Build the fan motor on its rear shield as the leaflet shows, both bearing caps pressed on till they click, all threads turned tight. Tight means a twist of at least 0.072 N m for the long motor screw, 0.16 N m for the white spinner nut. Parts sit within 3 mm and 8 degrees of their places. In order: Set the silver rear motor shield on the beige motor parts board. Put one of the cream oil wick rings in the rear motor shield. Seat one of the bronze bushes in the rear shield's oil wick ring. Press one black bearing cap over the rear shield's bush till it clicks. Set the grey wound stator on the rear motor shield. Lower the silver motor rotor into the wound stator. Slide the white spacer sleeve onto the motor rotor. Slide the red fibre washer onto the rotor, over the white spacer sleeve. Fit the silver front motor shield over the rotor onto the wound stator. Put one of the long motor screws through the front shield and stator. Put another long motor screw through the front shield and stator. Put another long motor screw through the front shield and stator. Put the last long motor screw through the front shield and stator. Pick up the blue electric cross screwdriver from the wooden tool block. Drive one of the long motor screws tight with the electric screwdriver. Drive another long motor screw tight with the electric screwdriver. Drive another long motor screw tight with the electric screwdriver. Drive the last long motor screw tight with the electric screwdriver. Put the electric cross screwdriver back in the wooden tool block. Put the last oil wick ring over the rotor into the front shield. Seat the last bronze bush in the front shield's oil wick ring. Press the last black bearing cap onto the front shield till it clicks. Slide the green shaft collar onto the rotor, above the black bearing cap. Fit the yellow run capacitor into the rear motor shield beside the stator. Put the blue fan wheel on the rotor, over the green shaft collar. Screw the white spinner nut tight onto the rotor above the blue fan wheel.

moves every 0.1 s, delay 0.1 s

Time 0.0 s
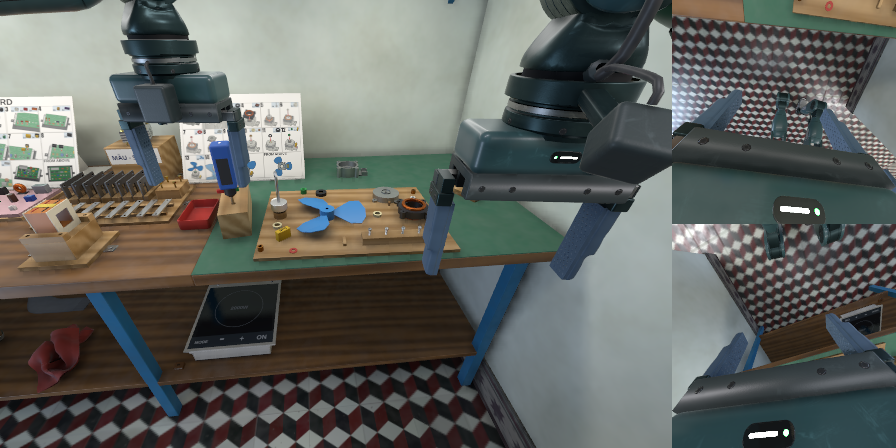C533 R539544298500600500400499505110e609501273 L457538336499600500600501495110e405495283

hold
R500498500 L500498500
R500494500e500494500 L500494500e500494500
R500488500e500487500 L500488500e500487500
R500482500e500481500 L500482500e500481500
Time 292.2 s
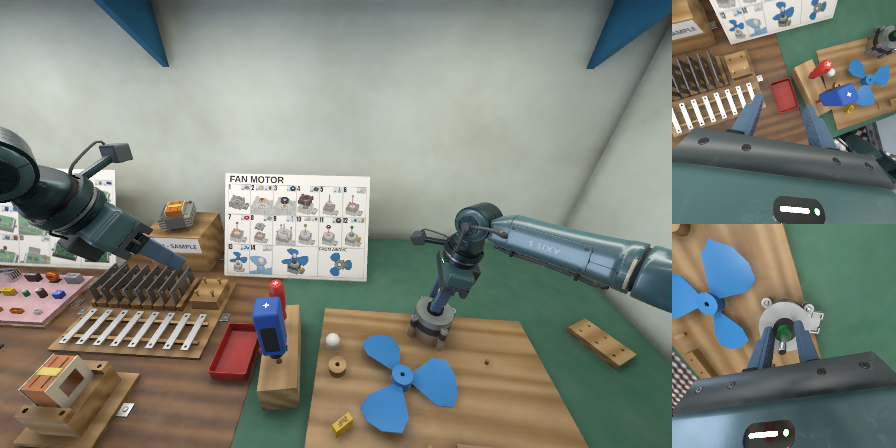C533 R555617355483598504521500598029e605551291 L437569335528586542584500445056e371530256

R499463499
R497459496500501500519
R487476487499506499500
R476498476499510497500
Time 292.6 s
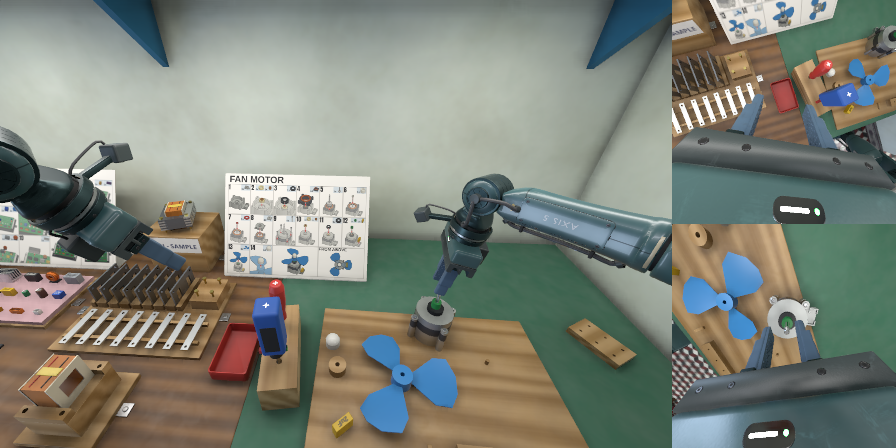C533 R553603352484599504525500597040e607545290 L437569335528586542584500445056e371530256

R470512470499513496500
R467516468499514497500
R467518467498515497500
R467517467498515497500e487502509
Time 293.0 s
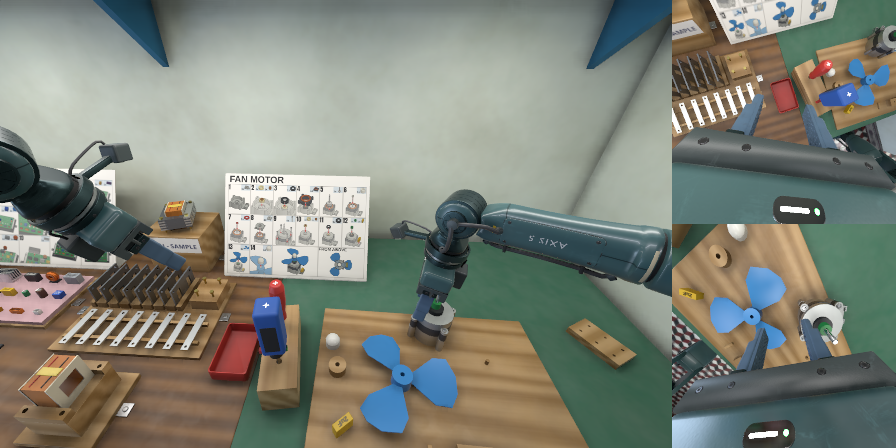C533 R541608341489599505541500591048e606546291 L437569335528586542584500445056e371530256

R467516467499515497500
R467516467499514497500
R467517467498514497500
R467516467498515497500
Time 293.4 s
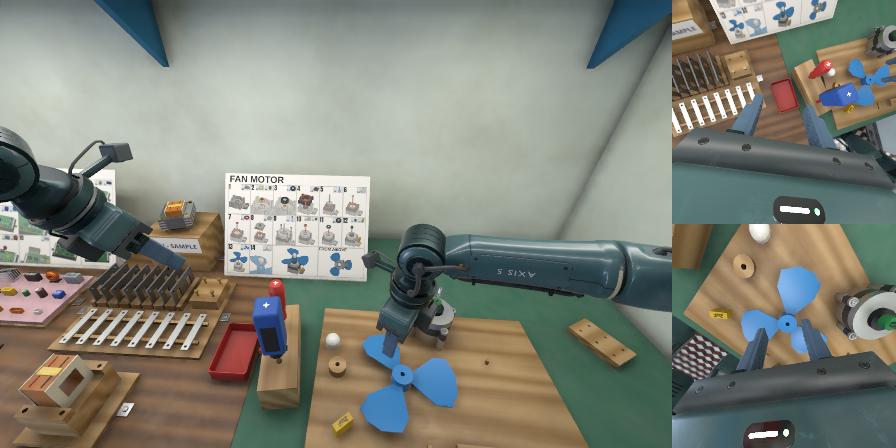C533 R527615326494600505559500580048e600547295 L437569335528586542584500445056e371530256

R467516466498515497500
R467516467498514497500
R467517467498514498500
R470518470498513499500
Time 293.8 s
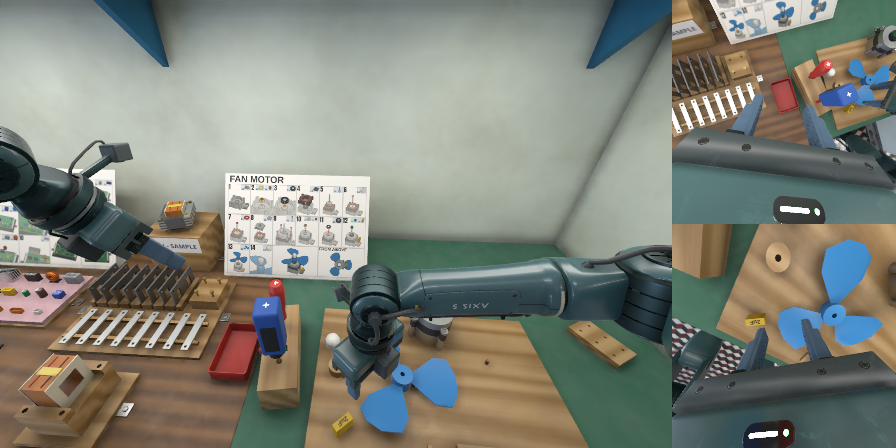C533 R512622311499600502575500566048e588552300 L437569335528586542584500445056e371530256

R481520481498509499500
R492520492
R498515498500501500500
R500509499
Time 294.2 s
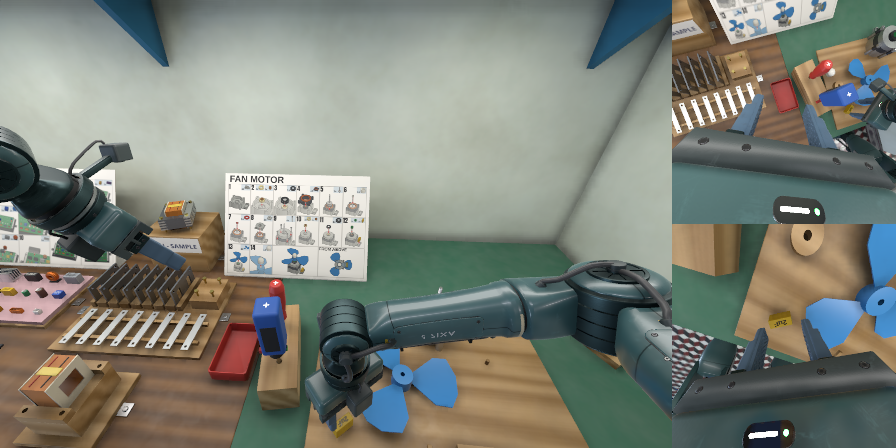C533 R505630304500600500582500557048e578559302 L437569335528586542584500445056e372530256

hold
hold
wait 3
R499502499
R499504497
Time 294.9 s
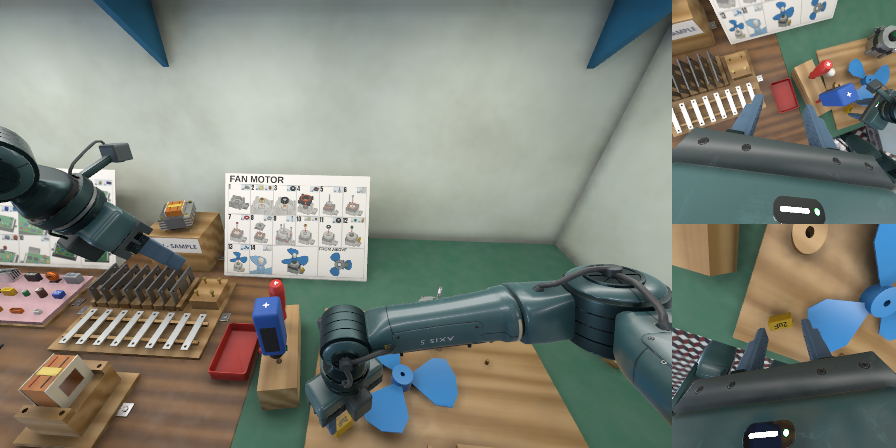C533 R505632304500600500582500557048e578560302 L437569335528586542584500445056e371530256

R499509496
R499512497
R499512498
R500509500
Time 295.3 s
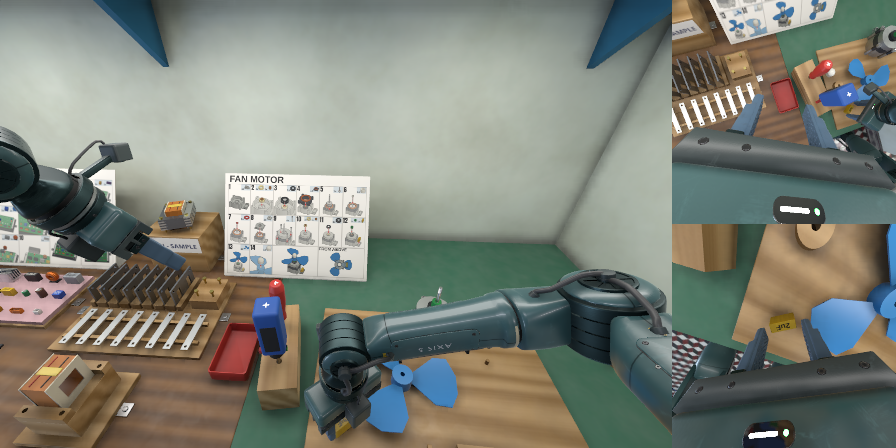C533 R505635303500600500582500557048e577562301 L437569335528586542584500445056e371530256

R500505500
R500503500
hold
hold
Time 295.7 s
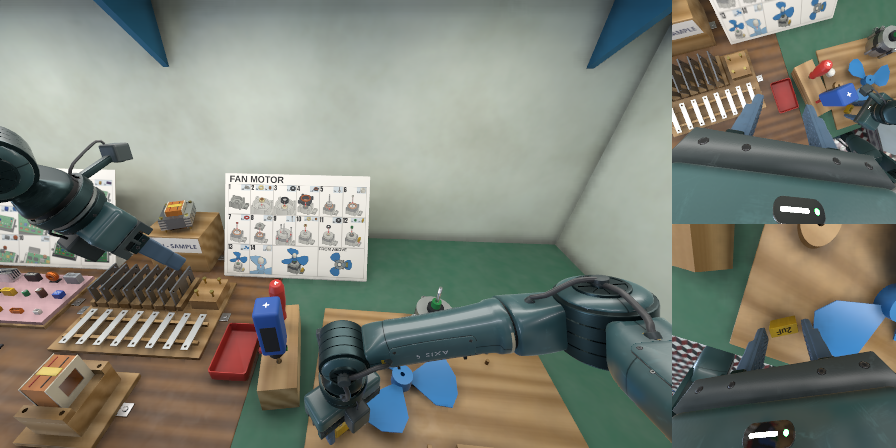C533 R504638303500600500582500557048e577564301 L437569335528586542584500445056e371530256

R500500500500500500481
hold
hold
hold
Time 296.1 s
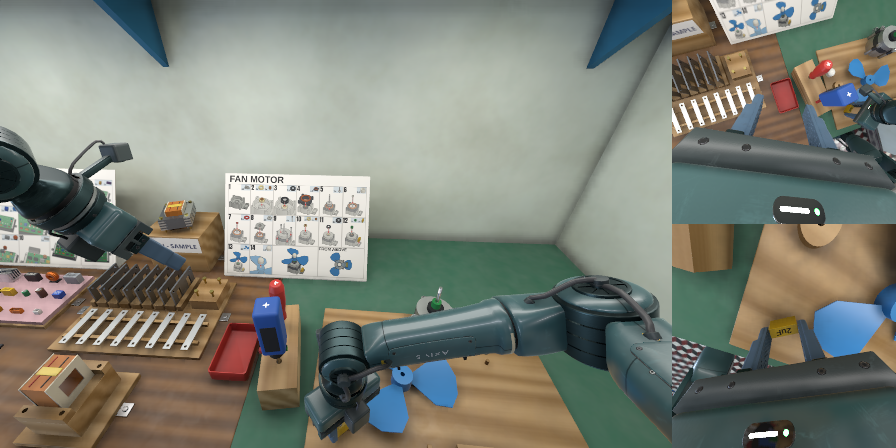C533 R504638303500600500582500557036e577564301 L437569335528586542584500445056e371530256

hold
R500500500500500500493
R500500500500500500504
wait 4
R500490500
R500480500
R502471502500501500500
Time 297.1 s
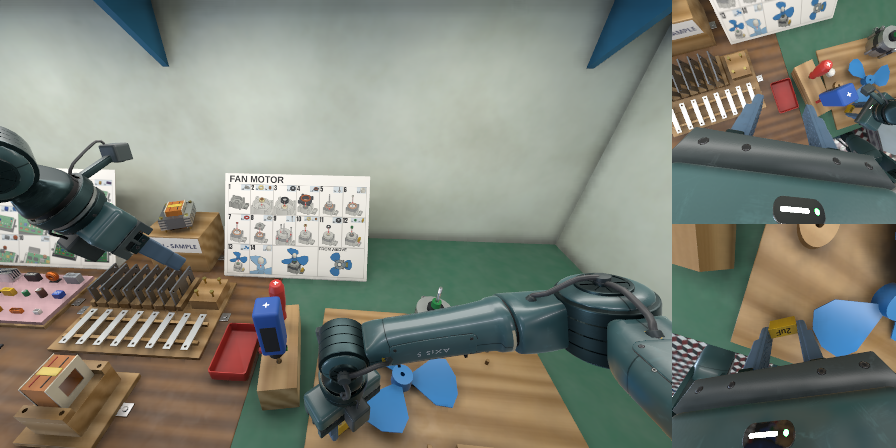C533 R504634303500600500582500557035e578562301 L437569335528586542584500445056e371530256

R505467505500503500500
R511469512500506500500
R518473519500510500500
R525477527500515500500
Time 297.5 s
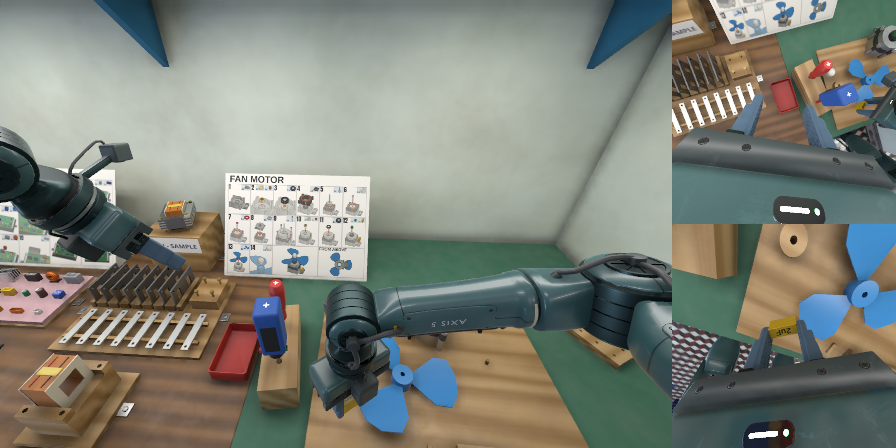C533 R509621308500600500587500550035e583555301 L437569335528586542584500445056e372530256

R530480532500518500500
R532481534500518500500
R532480534500518500500
R532480534500518500500e518485493
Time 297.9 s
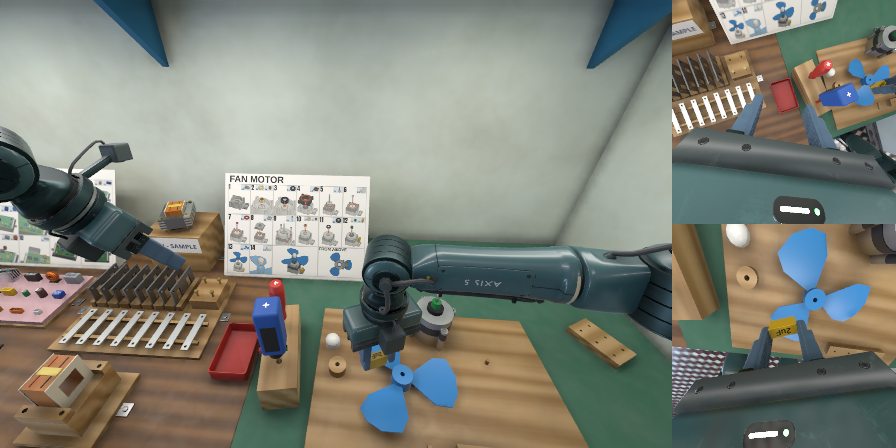C533 R521613320500600500596500528035e591551299 L437569335528586542584500445056e371530256

R532481533500518500500
R532480534500518500500
R531480534500518500500
R531480534501519500500
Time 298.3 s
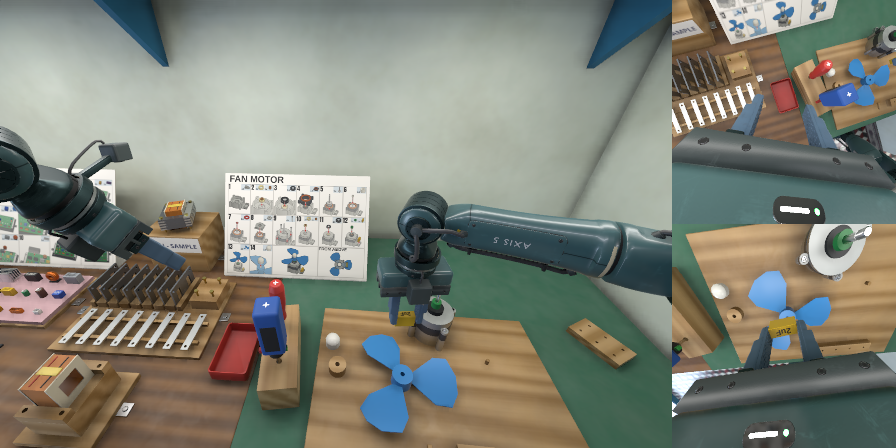C533 R535605335500600499600500501035e598545296 L437569335528586542584500445056e371530256

R531481534501518500500
R532481534500518500500
R532481533500518500500
R531480534501518500500
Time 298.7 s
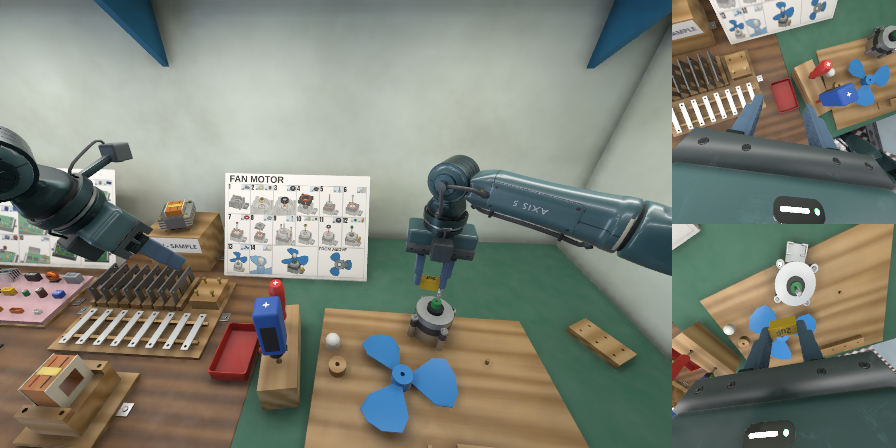C533 R549597350500600499596500473035e600542295 L437569335528586542584500445056e371530256

R530482533501518500500
R527491529500516499500
R522504524500512499500
R514523516501508499500
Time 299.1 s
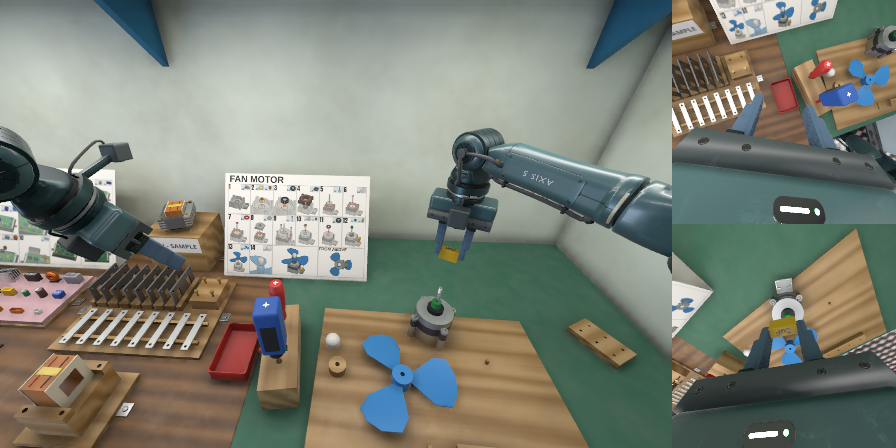C533 R562592365500600499586500449035e595539298 L437569335528586542584500445056e371530256

R507538508501504500500
R503548503
R501552502
R500554501
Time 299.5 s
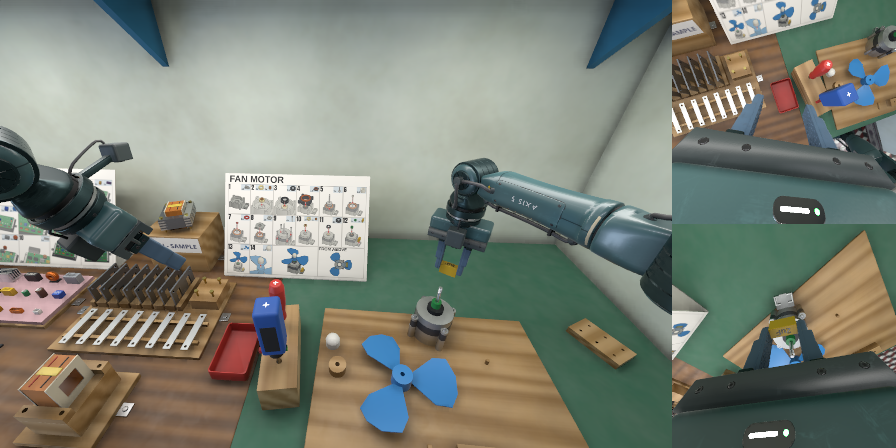C533 R564611367500600500584500446035e593548298 L437569335528586542584500445056e371530256

R500552500
R500542500
R500530500
R500518500
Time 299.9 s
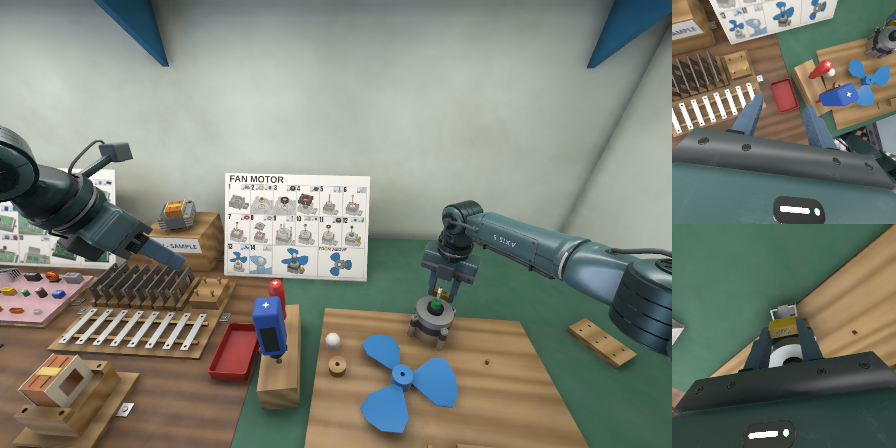C533 R564628367500600500584500446035e590556298 L437569335528586542584500445056e371530256

R500510500
hold
hold
hold
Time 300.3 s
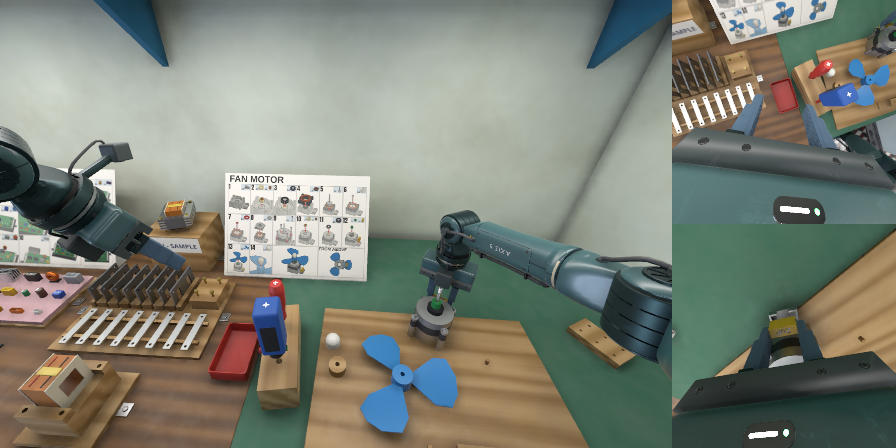C533 R564632367500600500584500446035e589558298 L437569335528586542584500445056e371530256

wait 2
R500501500498501501500
R501502500496500502500
R501504500493500501500
R501504500491500500500
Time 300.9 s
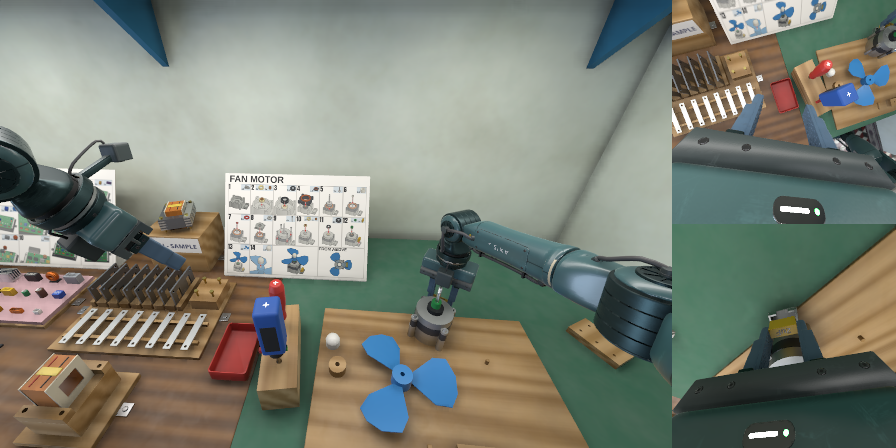C533 R565633367498600497584500446035e587559299 L437569335528586542584500445056e371530256

R500504500492500500500
R500504500494500500500
R499503502
R499501503e468499502
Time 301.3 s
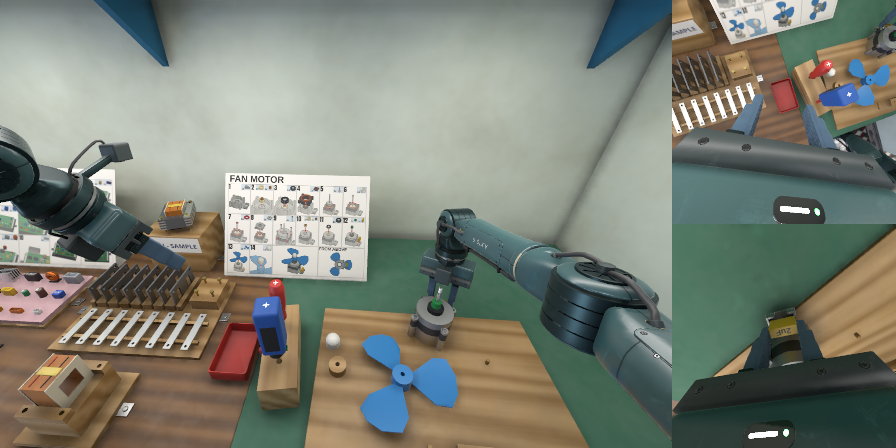C533 R565635367498599485584494446035e572560303 L437569335528586542584500445056e371530256

R501500504503500499500e506499501
R502500502505500499500e541498496
R502501500506500499500
R500502498505500500500
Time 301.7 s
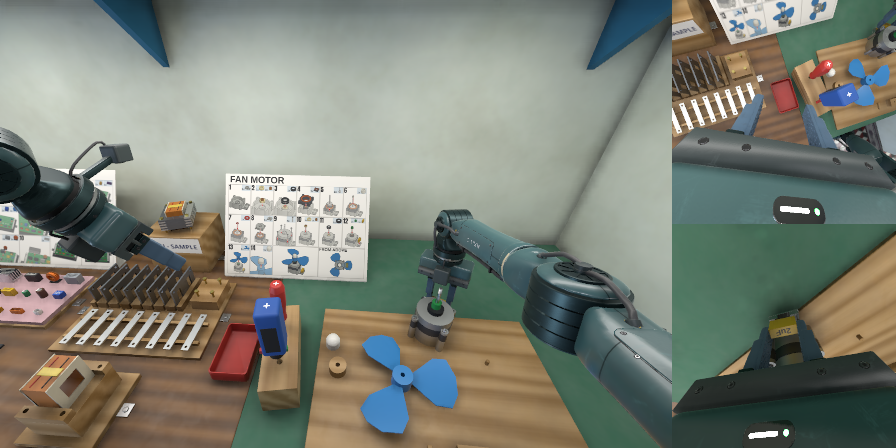C533 R565636368499599488584494446035e572560303 L437569335528586542584500445056e372530256

R499501499506500500500
R501502499507500499500
R501503498506500499500
R501504498
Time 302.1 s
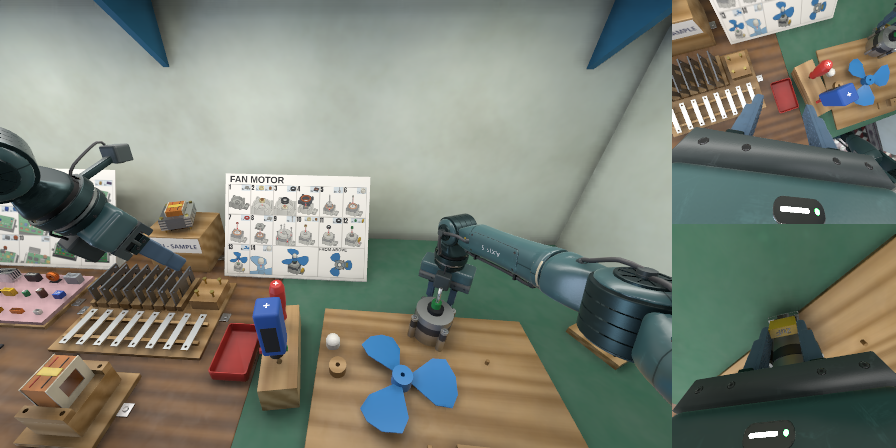C533 R565636367500600499584499446035e587560299 L437569335528586542584500445056e371530256

R500506499
R500507499
R500508499
hold
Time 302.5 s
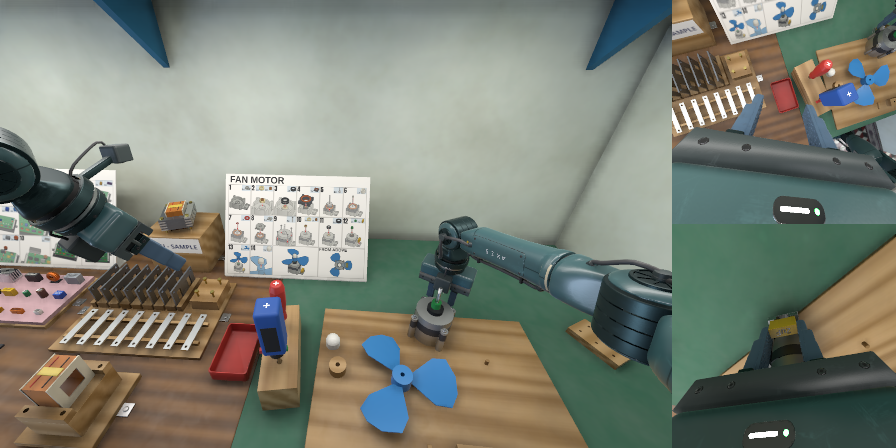C533 R565636368501600501584500446035e587560299 L437569335528586542584500445056e372530257

hold
R500501499
R500496499
R500495499
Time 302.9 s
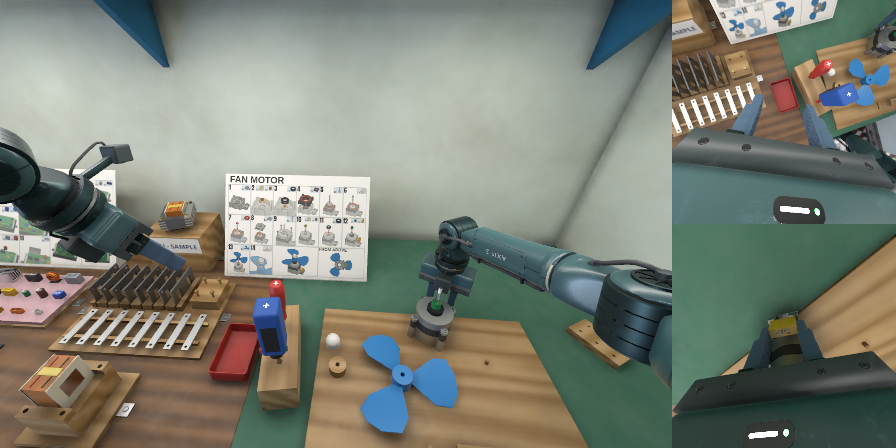C533 R565636367500600500584500446035e587559299 L437569335528586542584500445056e371530256

R500496500
hold
hold
hold
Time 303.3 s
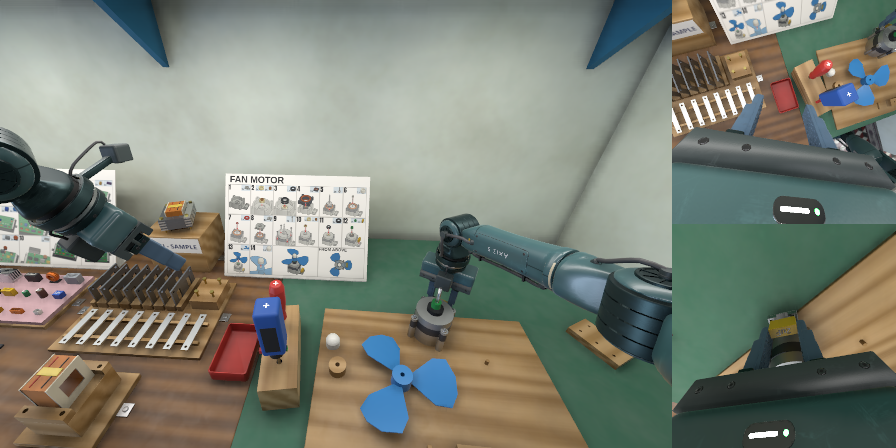C533 R565635367500600500584500446035e588559299 L437569335528586542584500445056e371530256

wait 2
Re501509497
R499501499e500516496
Re499518495
Re497516496
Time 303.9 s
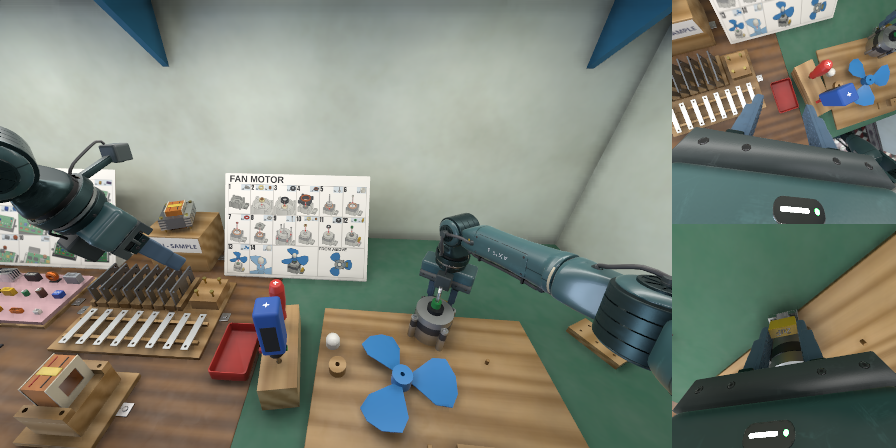C533 R565634367500600500584500446035e588562298 L437569335528586542584500445056e371530256

R499501499e496515497
R499501499499500500500e494515496
Re493514496
Re492515496
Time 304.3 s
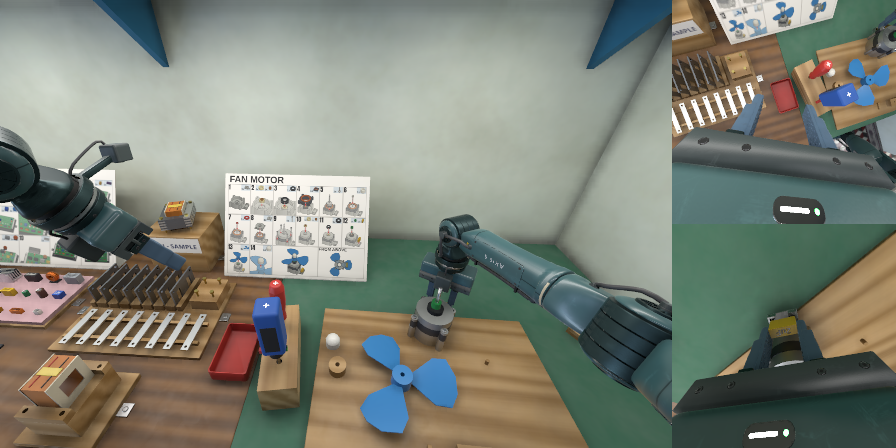C533 R565634367500600500584500446035e586569296 L437569335528586542584500445056e371530256

R499500500500499500500e492514496
R499501499e491514496
R499501500e490512497
R499501499499500501500e490509498
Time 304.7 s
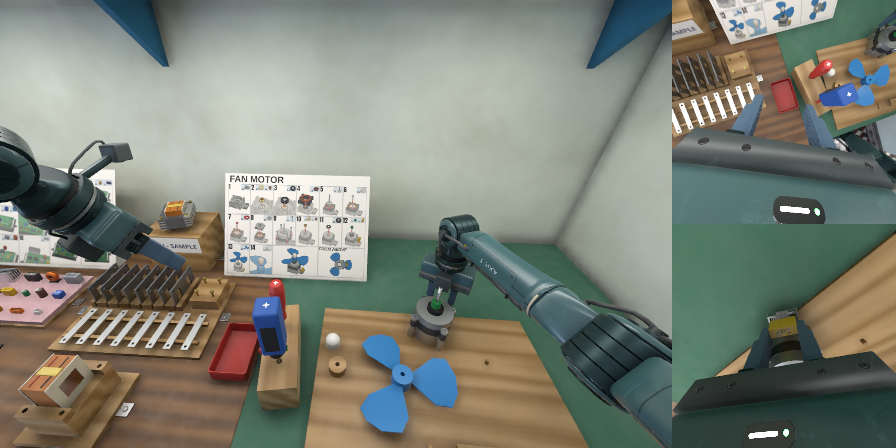C533 R565634367500600500584500446035e581576294 L437569335528586542584500445056e371530256

R499500499498500502500
R499500500495500502500
R501498500492500500500
R501499500491500499500
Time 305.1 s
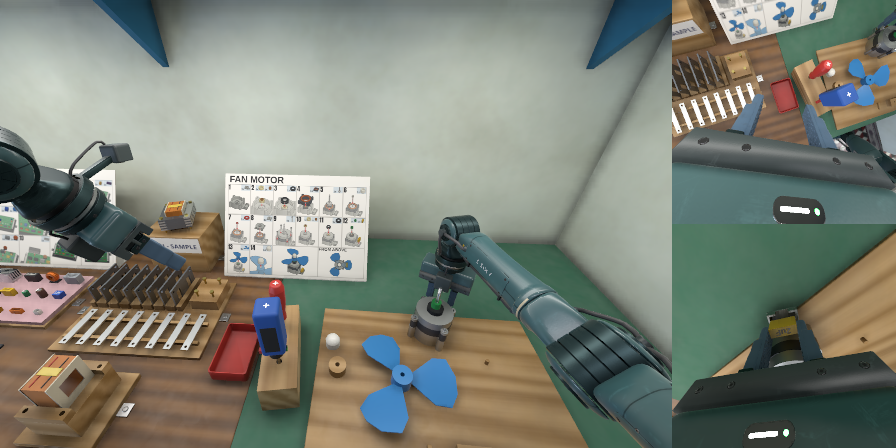C533 R565635367498600494584499446035e576574297 L437569335528586542584500445056e371530256

R500501500493500500500
R500503500495500500500
R500502502
R500500504501500499500
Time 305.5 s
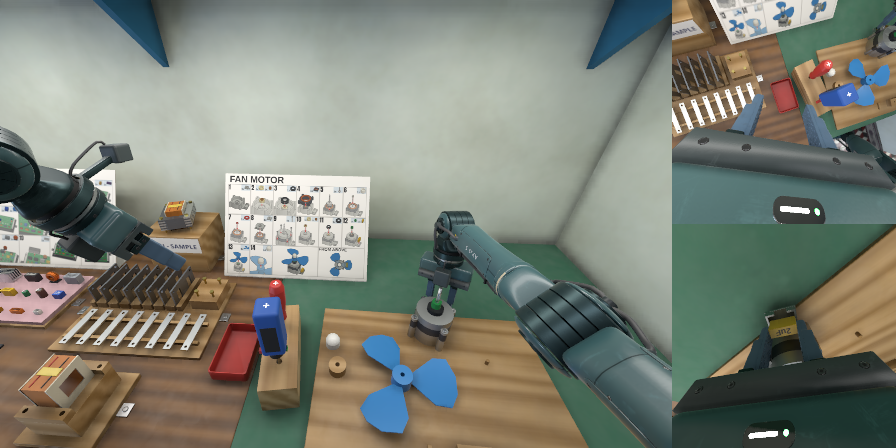C533 R565635367498599485584493446035e565563303 L437569335528586542584500445056e371530256

R500501504505500499500
R500502502508500500500
R500503498508500500500e535528483
R500502498508500499500
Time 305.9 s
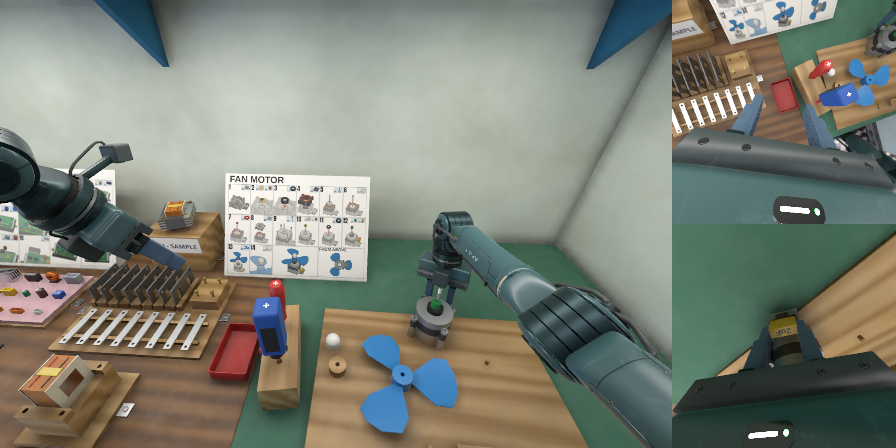C533 R565636368499600491584496446035e573571299 L437569335528586542584500445056e371530256

R500503498506500499500
R500505498
R500505498
R499505499
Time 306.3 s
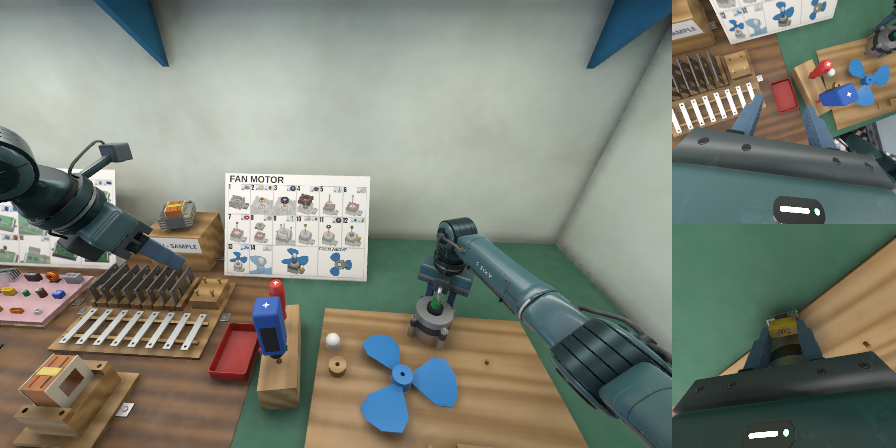C533 R565637367501600500584500446035e580576295 L437569335528586542584500445056e371530256

hold
R499502499500500501500
hold
hold
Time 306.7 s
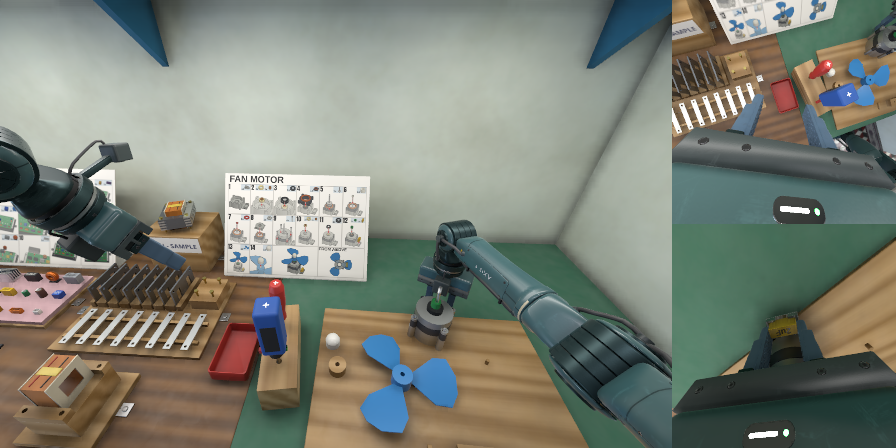C533 R565638367500600500584500446035e580577294 L437569335528586542584500445056e371530256

R500501499499500500510
hold
hold
hold
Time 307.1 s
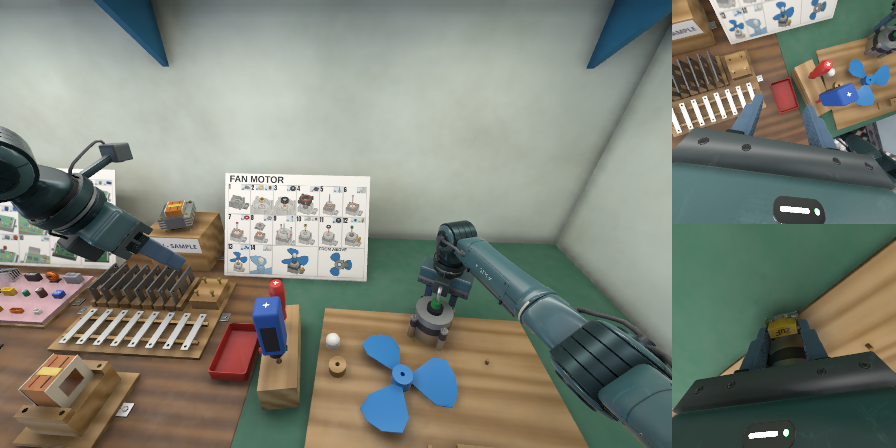C533 R565638367500600500584500446045e580577294 L437569335528586542584500445056e372530256

R500494500
R500482500
R500468500
R499457499
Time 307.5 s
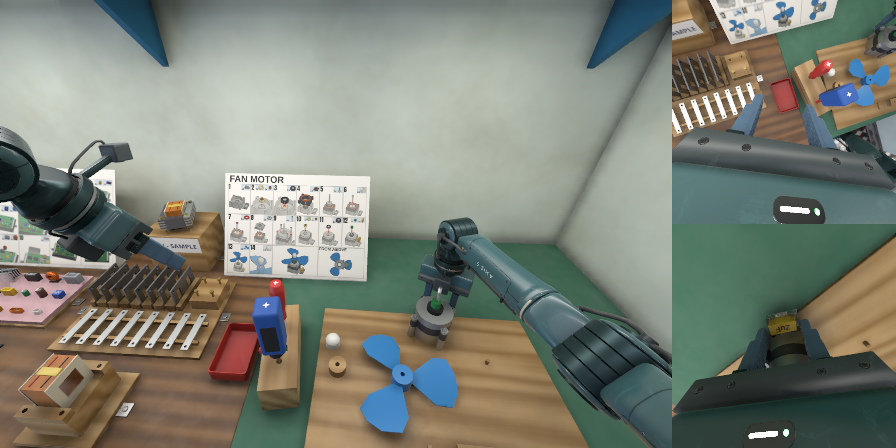C533 R565633367500600500584500446045e582575295 L437569335528586542584500445056e371530256

R496456495500500500509
R491464488
R485479479499501500500
R478493470e512511489
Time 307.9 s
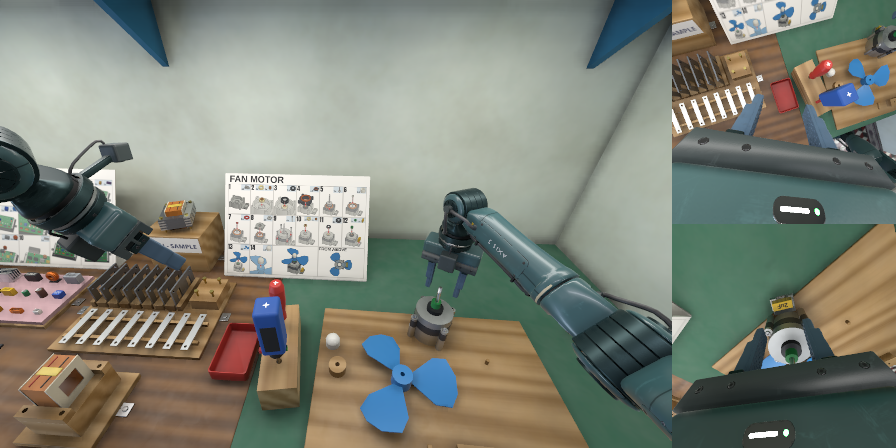C533 R563617365500600501584500446054e586572295 L437569335528586542584500445056e372530256

R474505464500501500500e517510487
R471511460500501500500e518508486
R470514458e514507488
R469514458499501500500e511504491
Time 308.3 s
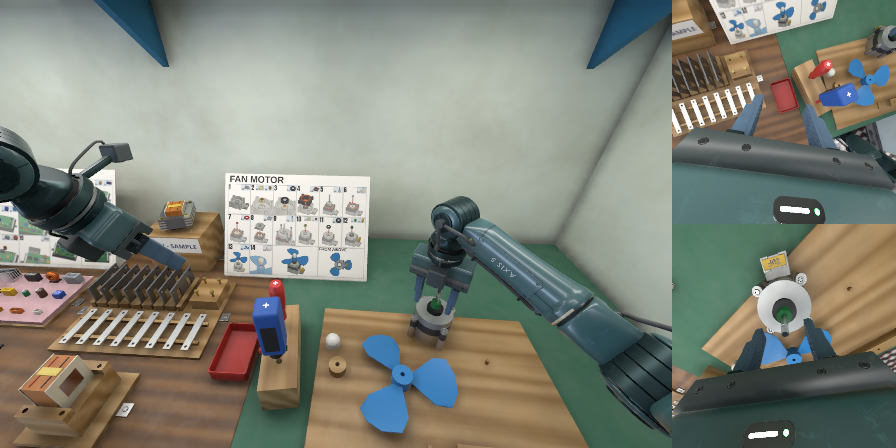C533 R550618348500600501583500444054e594577288 L437569335528586542584500445056e371530256

R469515458499502500500e506506493
R469516458
R473517463500501500500
R483519478
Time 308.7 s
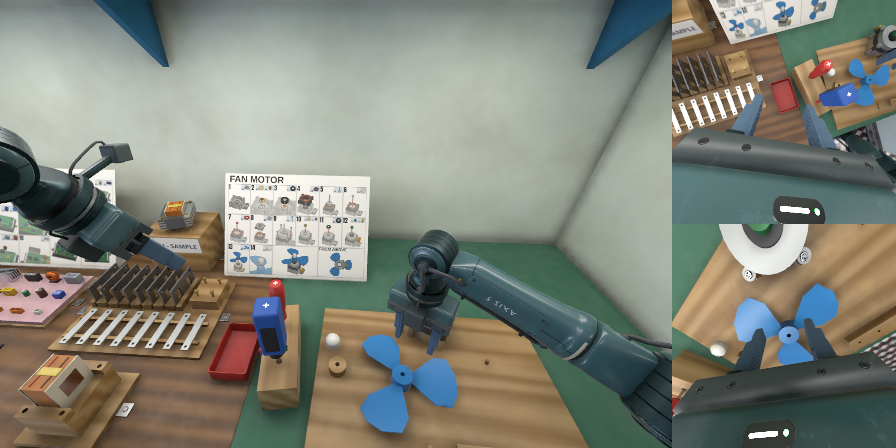C533 R537624329500600500582500443054e595582284 L437569335528586542584500445056e371530256

R493519491
R499514498
R500508500
hold
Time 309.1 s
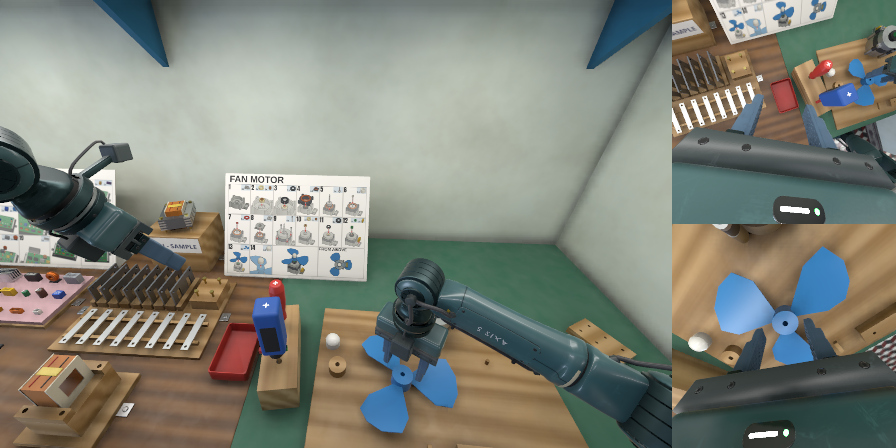C533 R534630325500600500582500442054e595584283 L437569335528586542584500445056e371530256

hold
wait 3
R500505500
R500510499
R501512499
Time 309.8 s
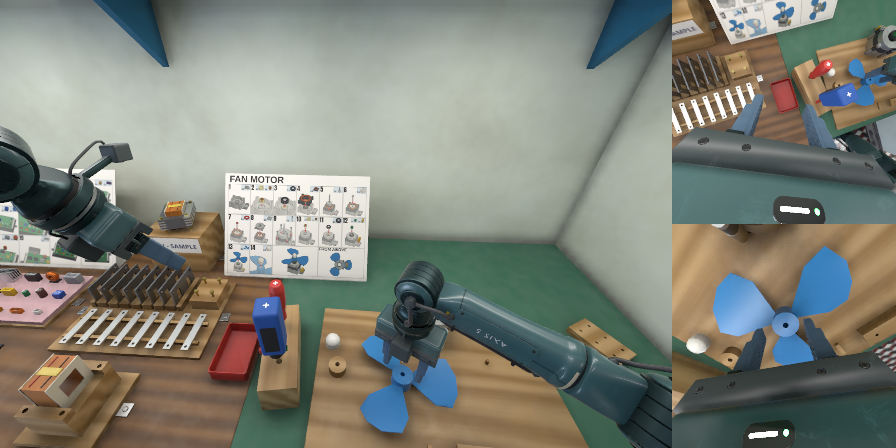C533 R534632325500600500582500442054e595585282 L437569335528586542584500445056e371530256

R501510500
R500507500
R500504499
hold
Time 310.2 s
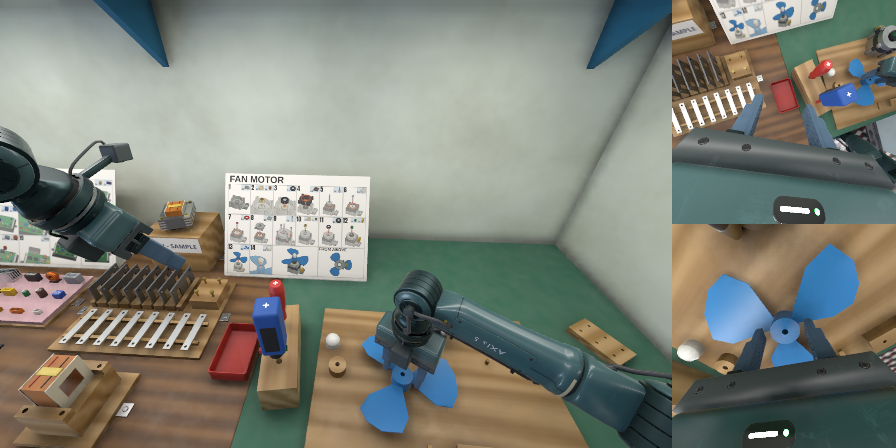C533 R534636325500600500582500443054e594586281 L437569335528586542584500445056e371530256

hold
R500500500500500500477
hold
hold
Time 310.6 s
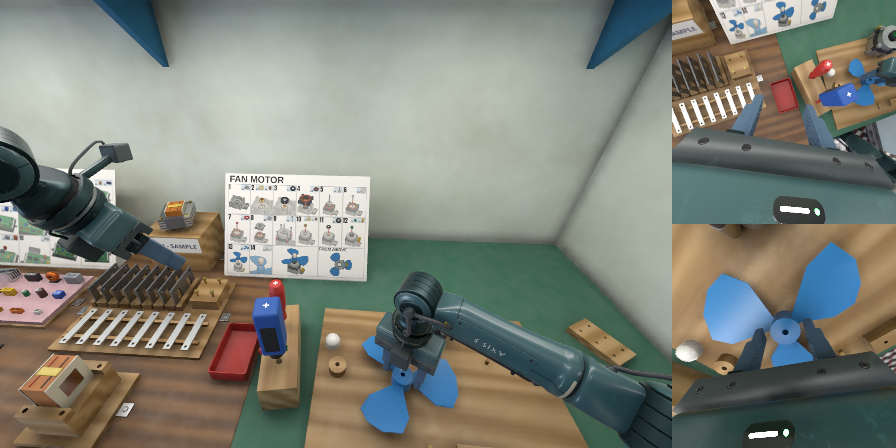C533 R534636325500600500582501443044e595586281 L437569335528586542584500445056e371530256

hold
hold
hold
R500500500500500499492
hold
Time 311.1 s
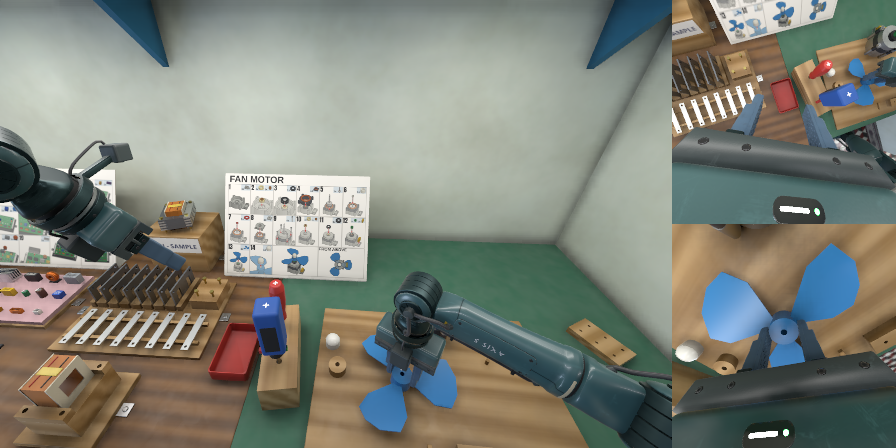C533 R534636325500600500582500443037e595586281 L437569335528586542584500445056e371530256

hold
hold
hold
R500487500
R500471500
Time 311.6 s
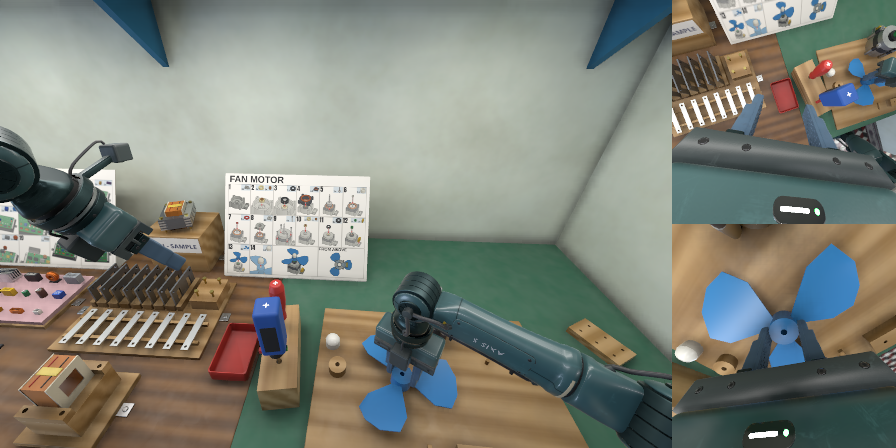C533 R534634325500600500582500443037e594586282 L437569335528586542584500445056e371530256

R500456501500500501504e505480512
R500449501e508466518
R500450505500498500500e508456521
R500454511499494500500e505452521
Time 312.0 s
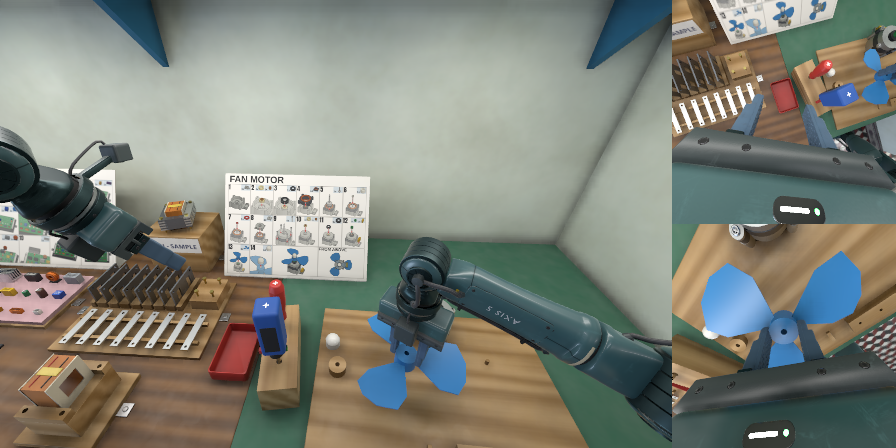C533 R534614326500600501583501444036e598572289 L437569335528586542584500445056e371530256

R499463520499490500500e499458518
R499469527500486500500
R499474531500483500500
R501478532500482501500
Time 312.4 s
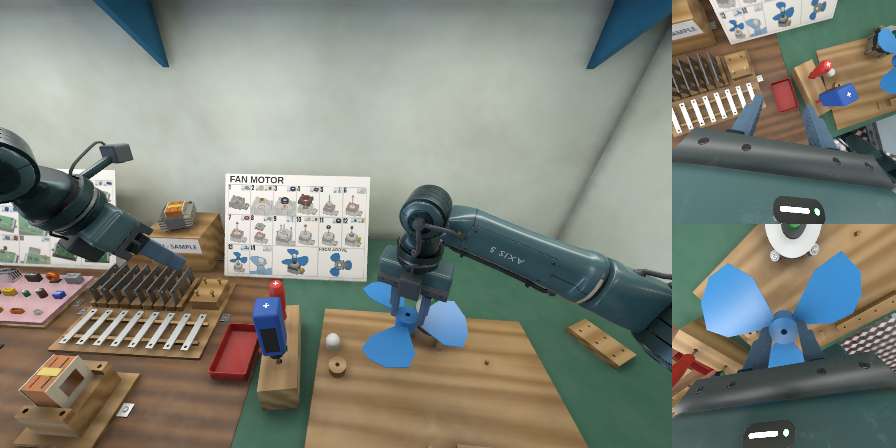C533 R534601337500600500592500461036e595559296 L437569335528586542584500445056e371530256

R506481529500482501500
R511485524500482500500
R517488518501481500500
R522492513501481501500
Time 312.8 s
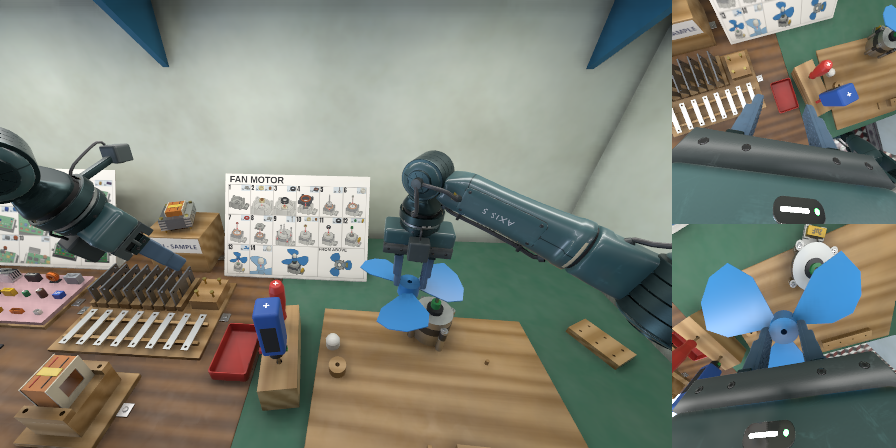C533 R537594347500600499599500484036e592554298 L437569335528586542584500445056e371530256

R529495507500481501500
R532498503500482500500
R534500501500482500500
R533502500500483500500
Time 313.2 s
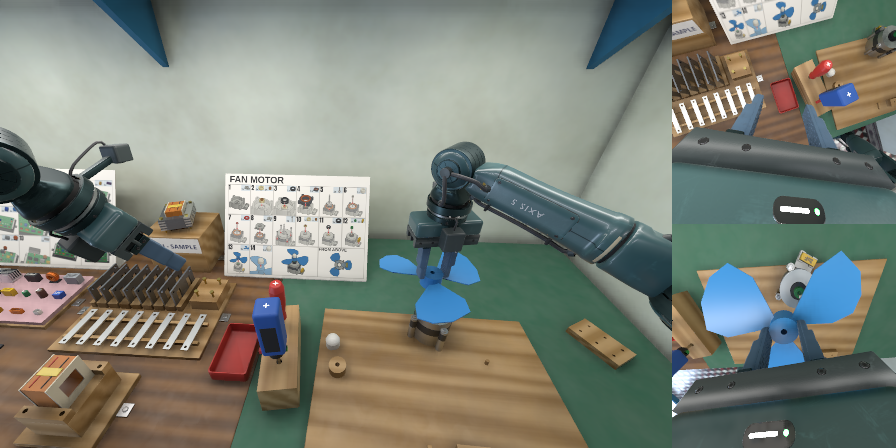C533 R550593349500600500599500512036e598551295 L437569335528586542584500445056e371530256

R522509500500489500500
R511516500500495500500
R503515500
R501509500
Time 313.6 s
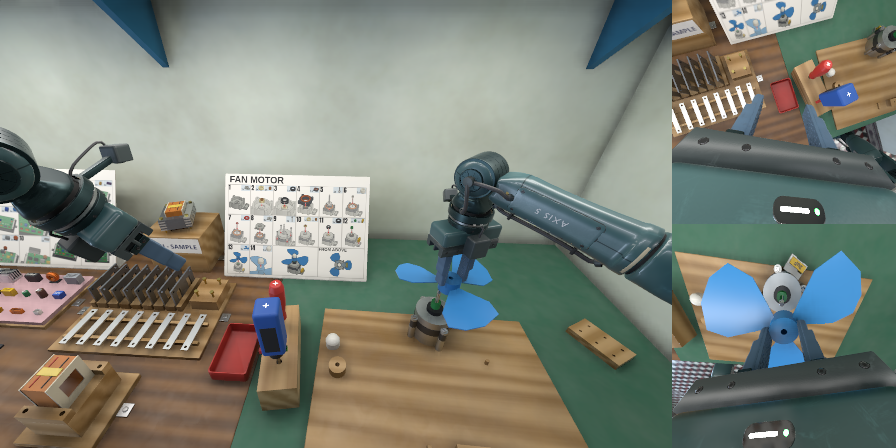C533 R558598349500600500597500526036e604553291 L437569335528586542584500445056e371530256

R500504500500500500500
hold
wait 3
R499500501
R499500502
